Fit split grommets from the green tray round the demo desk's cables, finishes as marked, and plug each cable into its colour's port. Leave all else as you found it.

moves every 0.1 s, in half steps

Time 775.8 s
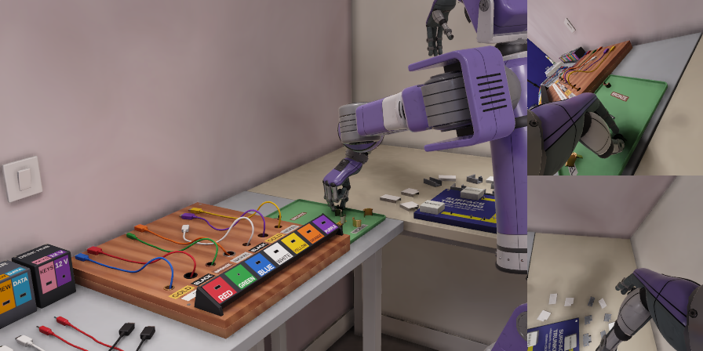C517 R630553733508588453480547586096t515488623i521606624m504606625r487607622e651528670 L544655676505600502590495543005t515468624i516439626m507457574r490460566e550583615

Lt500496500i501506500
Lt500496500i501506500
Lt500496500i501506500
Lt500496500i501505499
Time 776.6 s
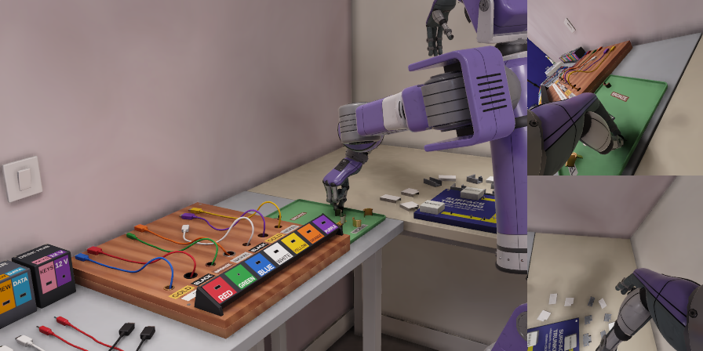C517 R630553733508588453480547586096t515488623i521606624m504606625r487607622e651528670 L544655676505600502590495543000t515462624i517448626m507457573r490460565e550583615

hold
Lm500500497r500500497
Lm500500497r500500497
Lm500500497
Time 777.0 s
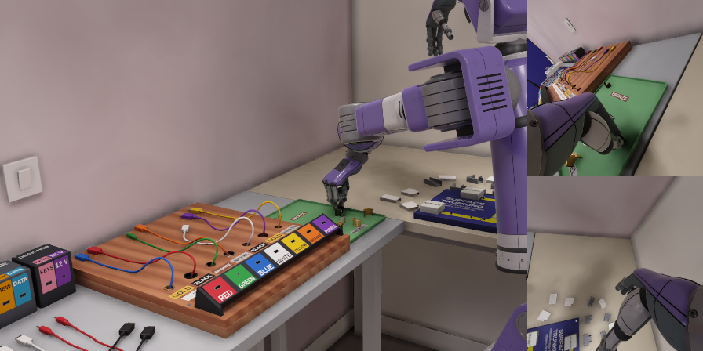C517 R630553733508588453480547586096t515488623i521606624m504606625r487607622e651528670 L544655676505600502590495543000t515462624i517449626m507457569r490460561e550583615

hold
Lt501495498m500499498r500499499
hold
hold
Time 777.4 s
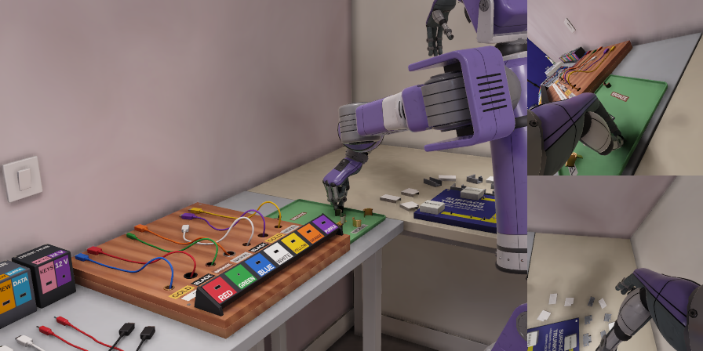C517 R630553733508588453480547586096t515488623i521606624m504606625r487607622e651528670 L544655676505600502590495543000t515462624i517449626m507456567r490459560e550583615

L500496500
L500488500
L500478500
L497468497
